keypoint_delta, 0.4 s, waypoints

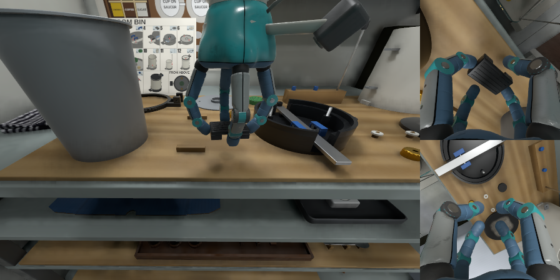R 267 -119 260, -1 98 21, 94 -7 33, 26, tips 0 -20 123, 20 0 124, 0 20 123, -20 0 123. L 26 92 189, 0 100 0, 7 0 -100, 47, tips 0 31 123, 31 0 123, 0 -30 123, -31 0 123. Base. Head 0 32. Camera 165, 0 52 85, 100 0 0

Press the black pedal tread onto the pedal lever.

R500500500504500502496501499t500500500i500500500m500500500r500500500 L500500500500500496500500505t500500500i492500498m500499500r507500498 B494497526
